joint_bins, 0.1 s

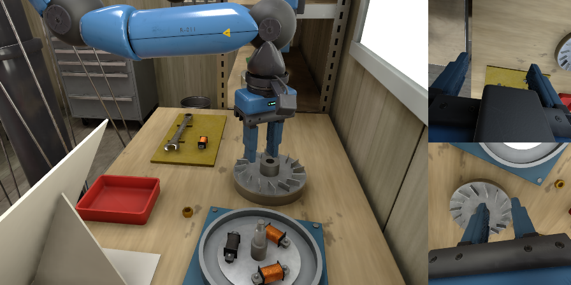R joints 2 22 72 0 -94 -121, 571 -229 135, 0 1 -100, -87 -49 0, 36. L joints -5 33 77 0 -109 5, 616 165 254, 0 0 -100, 0 -100 0, 94. Torso joints 830. Base. Camera 562 -695 424, -15 85 -50, 99 16 -2

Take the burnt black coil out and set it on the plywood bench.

136 126 129 129 128 136 77 128 128 128 128 128 128 255 128 128 128 128
